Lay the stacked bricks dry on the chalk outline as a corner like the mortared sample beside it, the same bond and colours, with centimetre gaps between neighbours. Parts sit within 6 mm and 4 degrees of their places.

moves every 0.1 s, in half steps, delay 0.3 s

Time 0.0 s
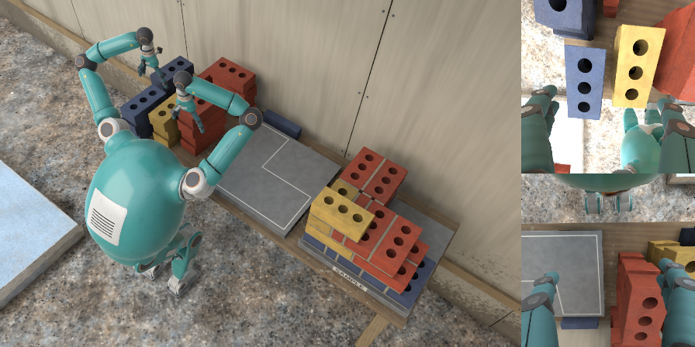C554 R434846565500600499418501557126t500425646i512574647m488574647e500812540 L387845631500600500582500443126t500575645i512426647m488426647e320818621

hold
R500496500e497506510 L500496500
R500486500e495518527 L499486498e505502509
R499474498e492518535 L499472498e508496514
R499462498e489504532 L500462500e505478509
R499450498502500499500e486484520 L500450500502500499500e504462500
R500444500e488466507 L499444498e505456496
R500452500e492458497 L499450498e502458495
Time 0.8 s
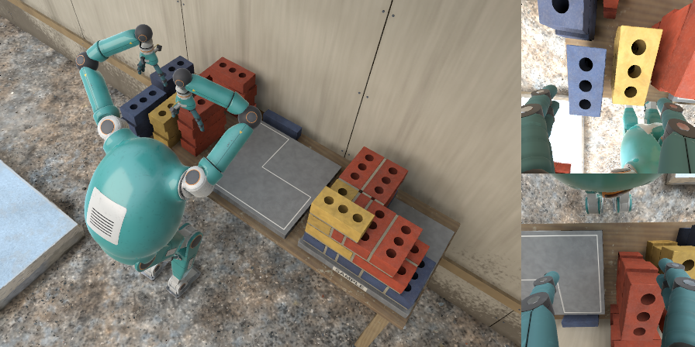C554 R434842565500600499418501557126t500425646i512574647m488574647e499815544 L386840631500600501582500443126t500575645i512426647m488426647e321818623

R500458500e495458493 L500456500e500458496
R500460500e497458493 L500460500e499458496
R499456498e496454491 L500456500e499456496
R499452498e494450489 L500452500e500454496
R498454501e494452489 L499452498e500456494
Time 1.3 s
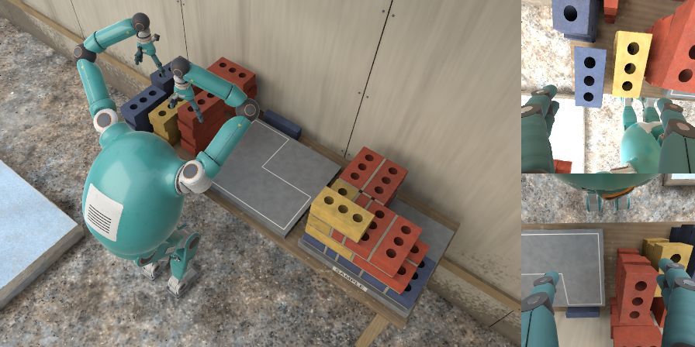C554 R434828564501600500418501557126t500425646i512574647m488574647e496806546 L386826630500600501582501443126t500575645i512426647m488426647e322806622

R500458500e496456489 L499458498e498458494
R500460500501500497500e496458489 L500460500e499462496
R500458500e495456487 L501460502e498458494
R500464500500500500500e497460486 L501464502e498460494
R501474502499500503500e502466482 L503476501e495462491
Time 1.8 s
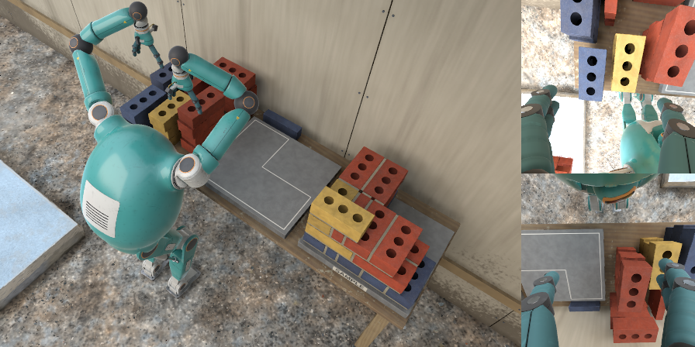C554 R434816564501600500418501557126t500425646i512574647m488574647e495794543 L386814630500600501582500443126t500575645i512426647m488426647e322794621

R502488506e502482489 L503492503498500501500e496476495
R504502505498500501500 L501504504
L501504504
hold
hold
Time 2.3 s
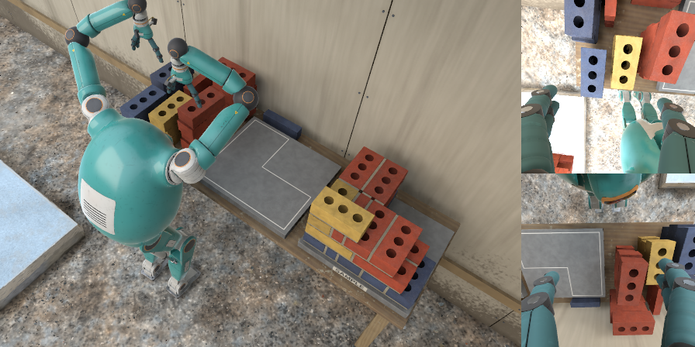C554 R434809565501600500418501557126t500425646i512574647m488574647e495784539 L386807631500600500582500443126t500575645i512426647m488426647e322784619

hold
E499505
E493524
E487547
E483560
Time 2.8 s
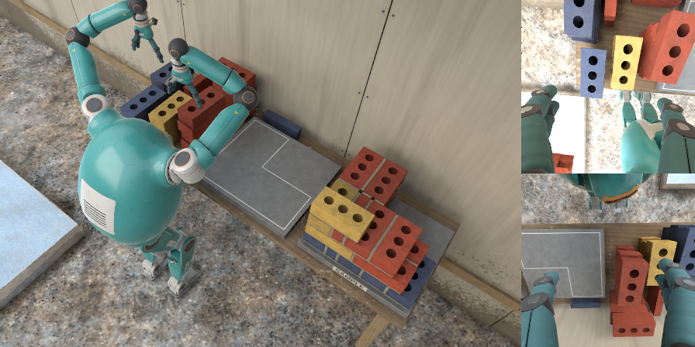C554 R434809565501600499418501557126t500425646i512574647m488574647e495785539 L387808631500600500582500443126t500575645i512426647m488426647e322784620

E486551
hold
hold
hold
hold
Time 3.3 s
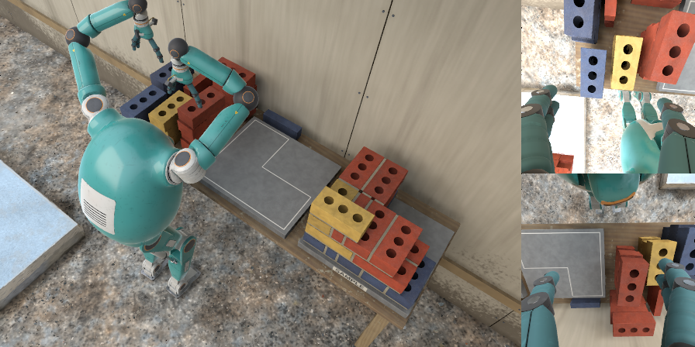C554 R434809565501600499418501557126t500425646i512574647m488574647e495785539 L387808631500600500582500443126t500575645i512426647m488426647e322784620

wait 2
L501500502
R505500502500502500500e505492491 L502510508
R511500506501506502500e510490484 L503522521e497498497
R528500509502512504500e523488469 L505544544501502502500e498504501
R547498511503520503500e535482451 L507562567503504501500e504516509
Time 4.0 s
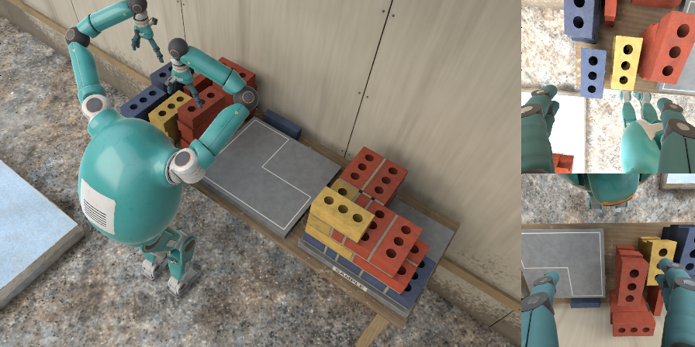C554 R434809565501600499418501557126t500425646i512574647m488574647e495785539 L387808631500600501582500443126t500575645i512426647m488426647e322784620

R570496514506528504500e546486437 L511574581501504502500
R584496514509534505500e550502437 L511572585503504503500
R591498511511538504500e549514440 L513570584503504503500
R595498505510538502500e544512438 L511570585503504503500
R594500498508536503500 L510570584503504503500
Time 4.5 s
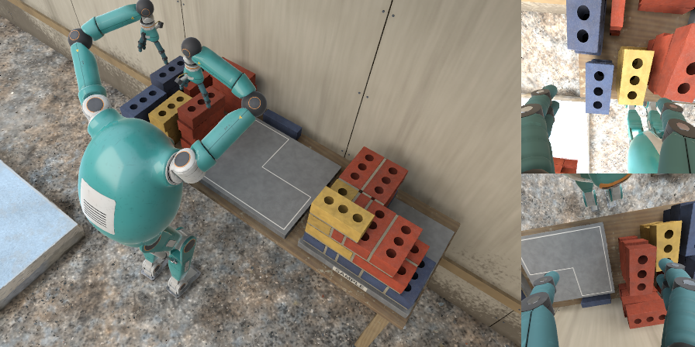C554 R447809568498600503430496571126t500425646i512574647m488574647e502781529 L389823647498600501581502441126t500575645i512426647m488426647e323787622

R594500494507538501500 L510570584505504502500
R596502488507538501500 L513572584505504502500
R597502481507538501500 L513570584503504503500
R596504475507538501500e525512425 L512572583503504501500
R596504469506536499500e520510420 L512574578502504499500
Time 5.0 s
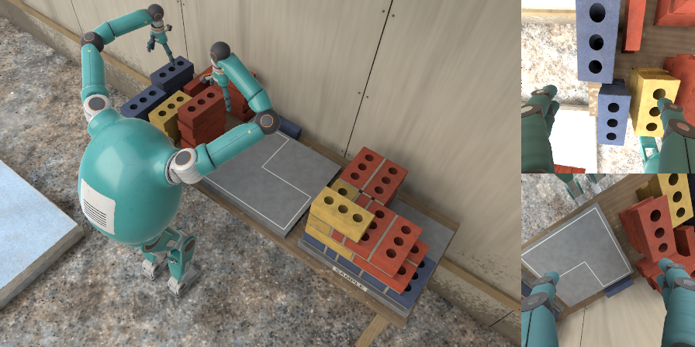C554 R473809568498599512460488591126t500425646i512574647m488574647e514785512 L392842671496600503578505438126t500575645i512426647m488426647e332795627

R595504462505538497500e515510423 L508578560502504499500
R594502456507538497500e509508421 L507576539
R591506449506538499500e506512418 L504558518
R588506443506538499500e499506417 L503530505
R588508437505538497500 L500514500
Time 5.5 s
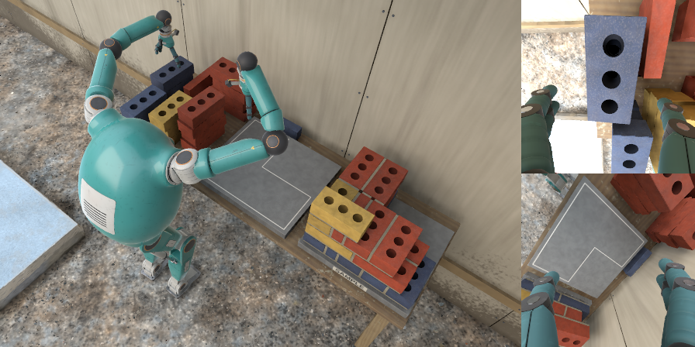C554 R500810560503598518494482598126t500425646i512574647m488574647e521789491 L394863690495600504576506435126t500575645i512426647m488426647e347806631

R583506433505536496500
R580506425503536497500
R576506421503538497500
R570506417502536495500
R563504413502536495500
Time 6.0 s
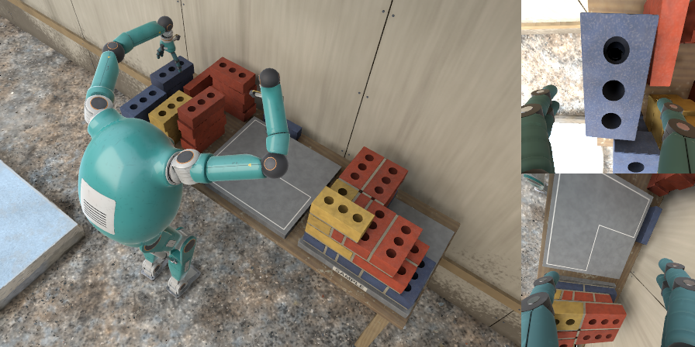C554 R524812543512597520528477593126t500425646i512574647m488574647e520791468 L394870691495600504576506435126t500575645i512426647m488426647e349810632

R557504409502536495500
R553504405502534495500
R549504402502534495500
R544504400501534493500
R534502398501534493500
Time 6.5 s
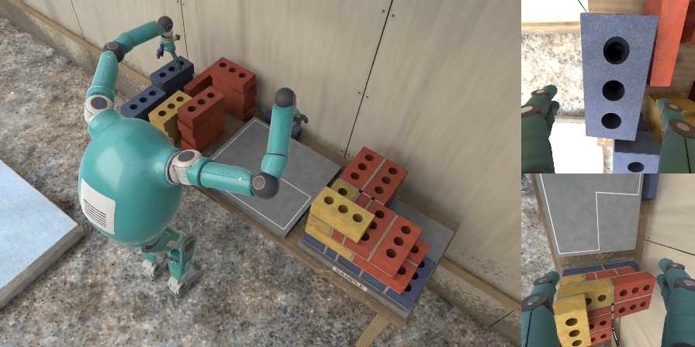C554 R542813519523596517557473578126t500425646i512574647m488574647e512791447 L394870692495600504576506435126t500575645i512426647m488426647e349810632

R528500399499534494500e451500446
R521500408499528494500
R516500424500524496500
R509500452499516498500
R504500476499508498500
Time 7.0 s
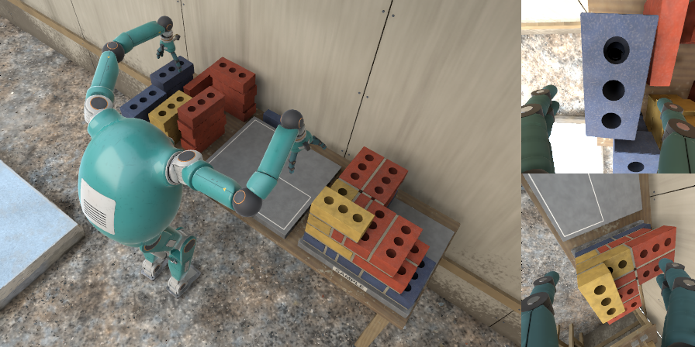C554 R552814491533594509577468556126t500425646i512574647m488574647e498790430 L394869691496600504576506435126t500575645i512426647m488426647e349810632

R501500493
hold
hold
L503508501t500495500i500505500m500505500
L505518502
L504536500t500495500i500505500m500505500
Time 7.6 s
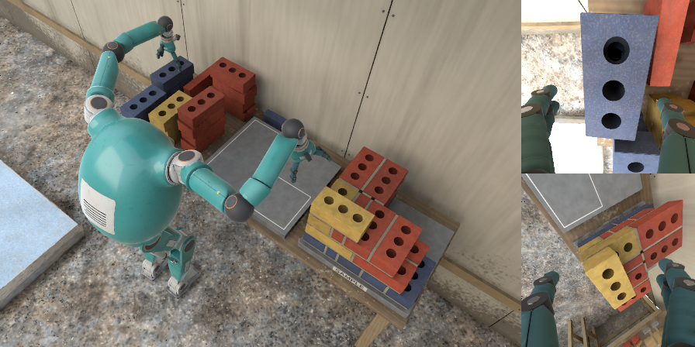C554 R554814482535593505581467548126t500425646i512574647m488574647e492790424 L394870691495600504576506435126t500575645i512426647m488426647e349810632

L500552500501502502500t500493502i500505501m500505501
L500562500t500499500i500501500m500501500
L500558500500500500500t500494501i500505501m500505501
L500542500t500502499i500499500m500499500
L500526500i500498499m500498499
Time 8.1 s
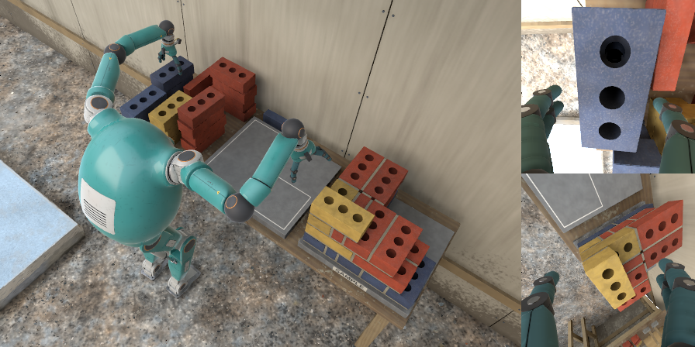C554 R554814482535593505581467548126t500425646i512574647m488574647e492790424 L395877692495600504575507435120t500569646i512432647m488432647e350814632

Lt500504499i500497499m500497499
hold
L500500500
hold
Lt500495500i500504500m500504500
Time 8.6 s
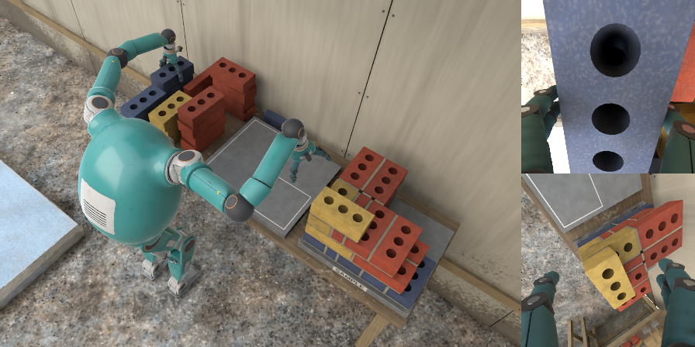C554 R554814482535593505581467548126t500425646i512574647m488574647e492790424 L395887692495600504575507435119t500569646i512432647m488432647e351819632

Lt500494500i500505500m500505500
Li500505500m500505500
Lt500497500i500505500m500505500
Lt500503500i500505500m500505500
Li500505500m500505500
Li500505500m500505500
Li500505500m500505500
Li500505500m500505500
Li500505500m500505500
Li500505500m500505500
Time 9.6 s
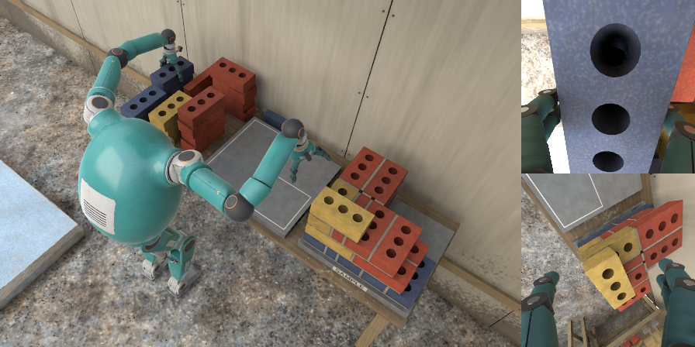C554 R554814482535593505581467548126t500425646i512574647m488574647e492790424 L395887692495600504575507435108t500568646i512443647m488443647e351819632

Li500505500m500505500
Lt500489501
Lt500474502i500515500m500515500
Lt500462500i500525499m500525499
Lt500461499i500530498m500530498
L498498501t500460498i500533497m500533497
L498494501
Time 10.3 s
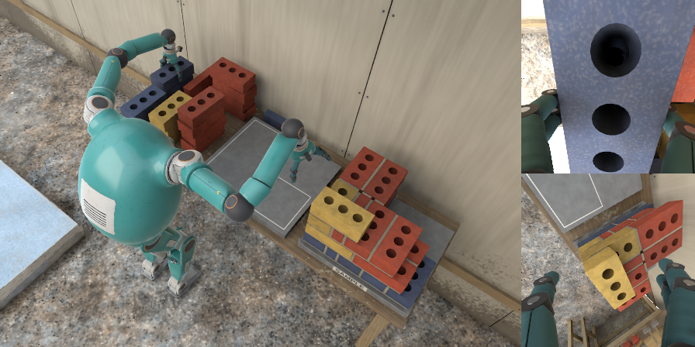C554 R554814482535593505581467548126t500425646i512574647m488574647e492790424 L395887692495600504575507435098t500563646i512448646m488448646e351819632

L498490501
L498486501
L498482501
L498478501
L498474501
L501470502t500460497i500531497m500531497
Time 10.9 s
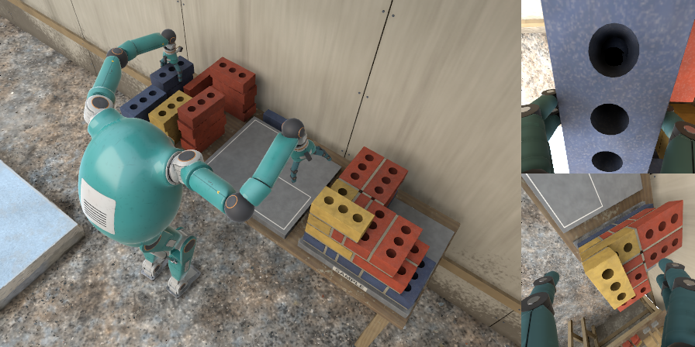C554 R554814482535593505581467548126t500425646i512574647m488574647e492790424 L395887692494600504575507435096t500561646i512448646m488448646e351818632

L504468500
L504468498
L503452497
L501446497
L501444497
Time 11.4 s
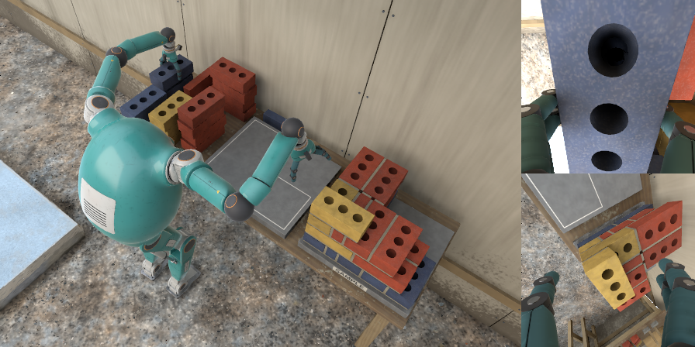C554 R554813482535593505581467548126t500425646i512574647m488574647e492790424 L395885692494600504575507435096t500561646i512447647m488447647e351817632

L500448496
L502442495
L501440484
L501440469
L498440448
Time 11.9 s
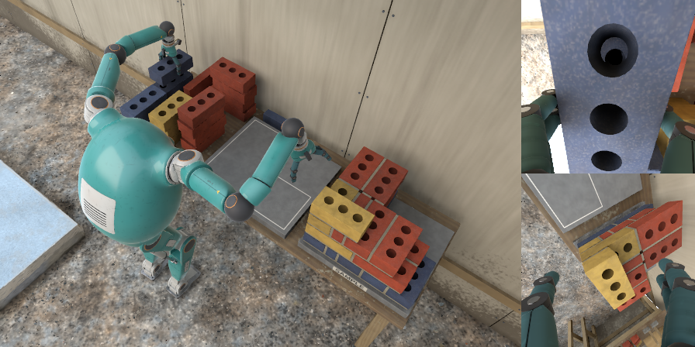C554 R554814482535593505581467548126t500425646i512574647m488574647e492790424 L395876692494600504575507435096t500561646i512447647m488447647e350813632

L500440434499500498500
L498442439
L500440458
L501440479
L503440492
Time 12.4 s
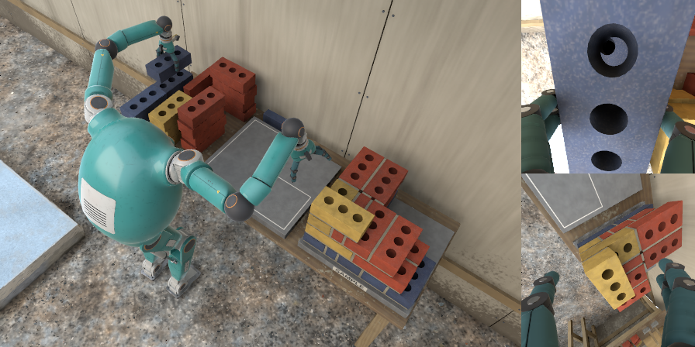C554 R554814482535593505581467548126t500425646i512574647m488574647e492790424 L395863682495600505575507435096t500561646i512447647m488447647e341806631

L502440499
L503442497
L503446497
L501450497
L501458497
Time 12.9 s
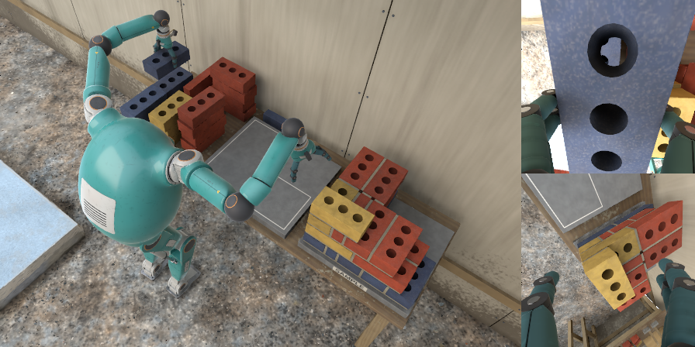C554 R554814482535593505581467548126t500425646i512574647m488574647e492790424 L394851677495600504576507435096t500561646i512447647m488447647e338800630

L501468497
L501476497
L501480497500500500500
L500482496
hold
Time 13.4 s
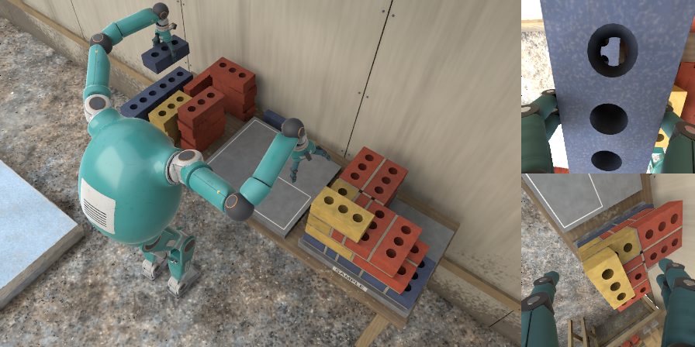C554 R554814482535593505581467548126t500425646i512574647m488574647e492790424 L395843677495600504575506435096t500561646i512447647m488447647e340798629

hold
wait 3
L499484494
hold
hold
hold
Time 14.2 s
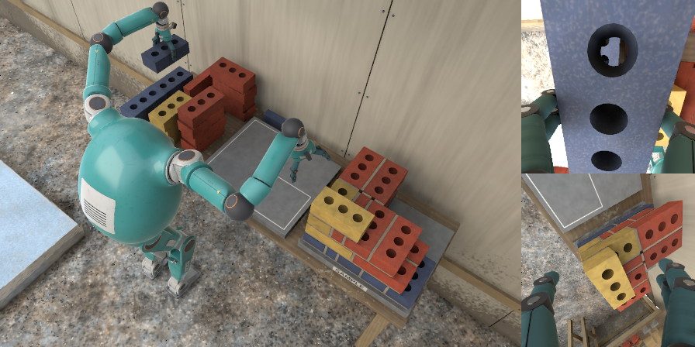C554 R554814482535593505581467548126t500425646i512574647m488574647e492790424 L395843677495600504575507435096t500561646i512447647m488447647e340797629

hold
B501498497
B502493490
L505484496 B504488483
B506484477
B507480471
B508476465
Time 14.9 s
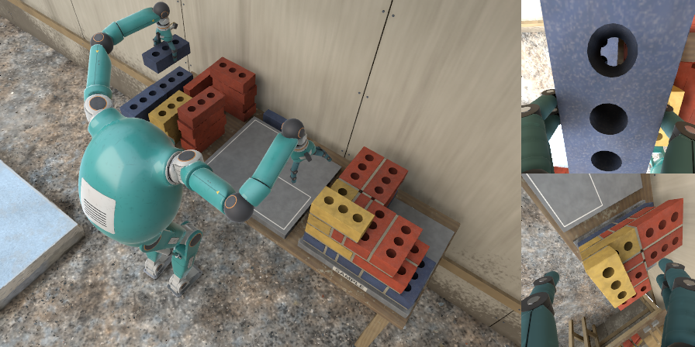C554 R554813480536593505582467547126t500425646i512574647m488574647e492790422 L397843677495600504575506434096t500560646i512447647m488447647e342797629

B508472460
B509469455
B510467452
B511465449
B512463447
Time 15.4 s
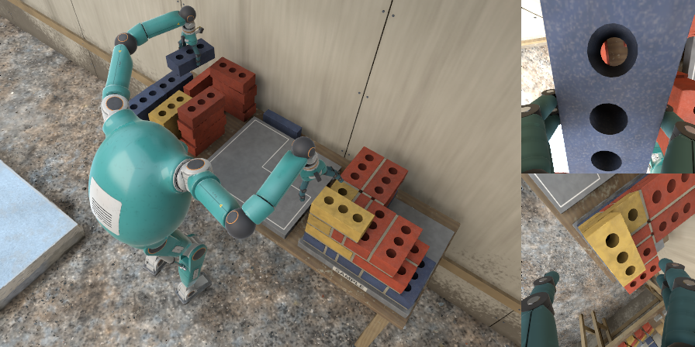C554 R562814457536593500587467537126t500425646i512574647m488574647e494790407 L430843670495600505566506425096t500560646i512447647m488447647e369797630

B512463446
B511463446
B511463446
B511464448
B510465450
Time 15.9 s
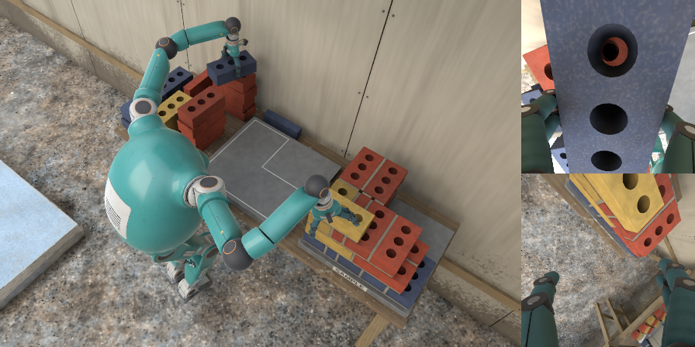C554 R569814416535593494592467520126t500425646i512574647m488574647e492790381 L481843652496600505550507414096t500560646i512447647m488447647e414797624

B510467453
B509471458
B508475463
B507478468
B506482473
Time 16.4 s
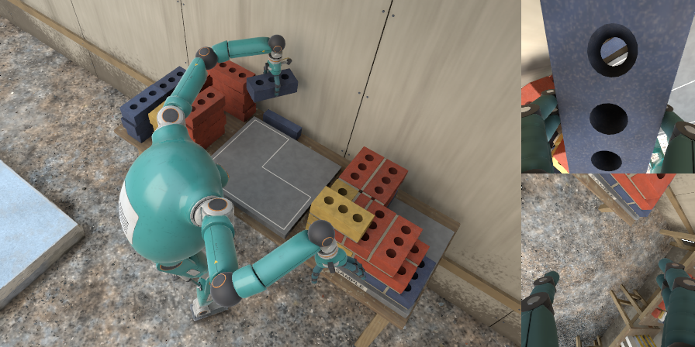C554 R568814375533593487594467501126t500425646i512574647m488574647e484790356 L527843623497600506533507406096t500560646i512447647m488447647e456797609

B505486479
B504490486
B502495493
hold
hold
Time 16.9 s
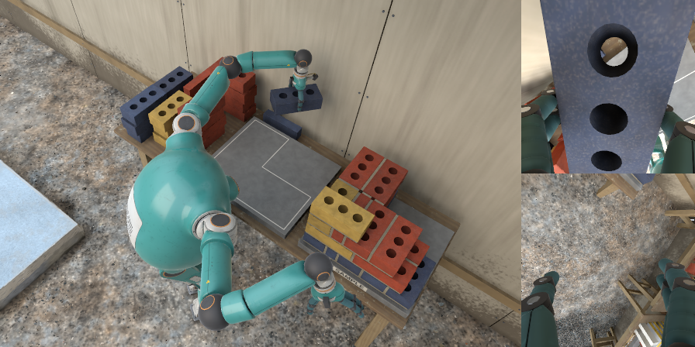C554 R563814351531593483594467490126t500425646i512574647m488574647e478790342 L551842602498600507521507403096t500560646i512447647m488447647e479797597

hold
hold
hold
hold
hold
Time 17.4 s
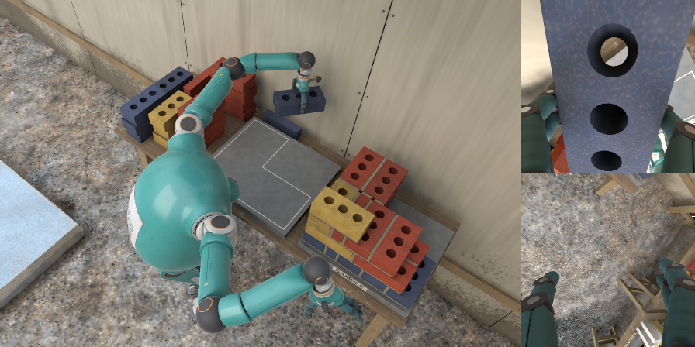C554 R562814349531593483594467489126t500425646i512574647m488574647e477790340 L553842600498600506520507402096t500560646i512447647m488447647e481797596

L496486498
L493494496500498500500
L487508495500492500500
L472532492500482500500
L457556491500474500500
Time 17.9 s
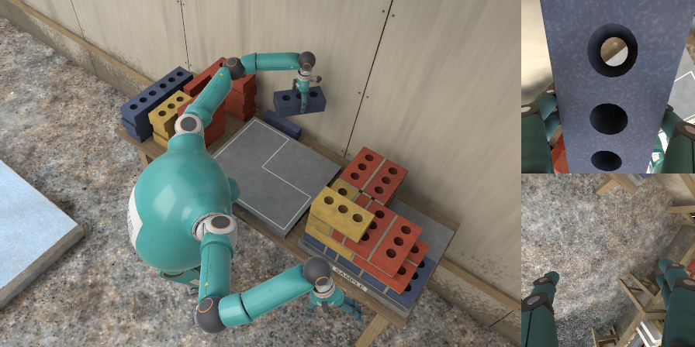C554 R562814349531593483594467489126t500425646i512574647m488574647e477790340 L553843600498600506520507402096t500560646i512447647m488447647e481797595

L447570490500468500500
L442572490498464499500
L443570488498464499500
L443570488500464500500
L441572487500464500500
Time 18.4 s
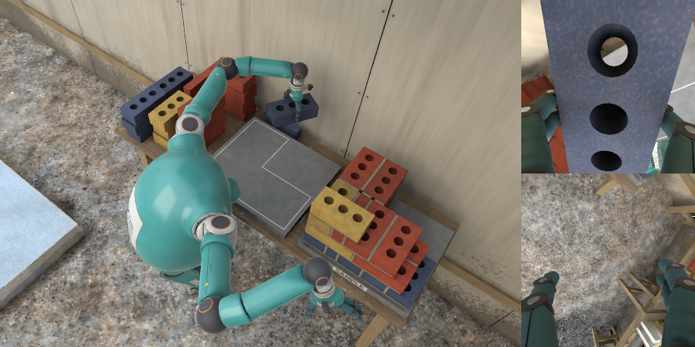C554 R562814349531593483594467489126t500425646i512574647m488574647e477790340 L545857599497600507538507408096t500560646i512447647m488447647e472802601

L443572488500464500500
L447572490500466500500e470512509
L451572490500468500500e478514507
L465570493500478500500e491518504
L480564494498488499500e504522502
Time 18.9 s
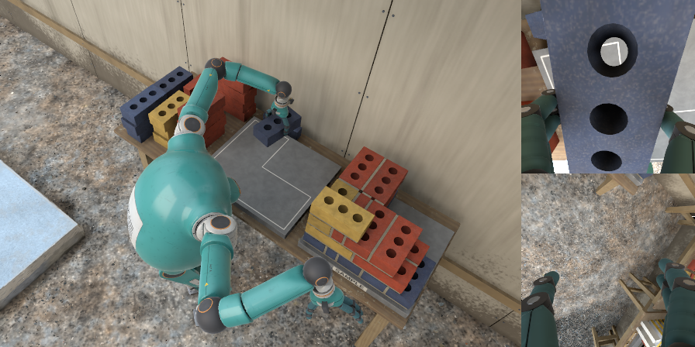C554 R562814349531593483594467489126t500425646i512574647m488574647e477790340 L530881596495600506567507426096t500560646i512447647m488447647e461808606

L493538496e504516500
L496514498e503506499
L501494498e503500499
Le503500499
hold
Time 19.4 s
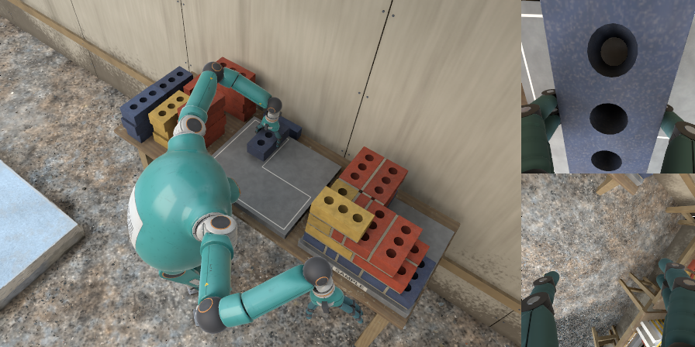C554 R562814349531593483594467489126t500425646i512574647m488574647e477790340 L522903595494600504579507439096t500560646i512447647m488447647e459814607

hold
L500494500502500501500
L500506500
L500512500502500501500
L500508500
